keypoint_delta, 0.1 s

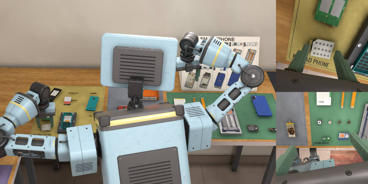R 244 1126 1525, 0 100 0, 97 0 24, 110. L -421 1342 1434, 0 100 0, 99 0 10, 51. Base. Camera 1370, 1 62 79, 100 -2 0

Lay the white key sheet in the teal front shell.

R500500500 L499509501500500499500500499 B500500500
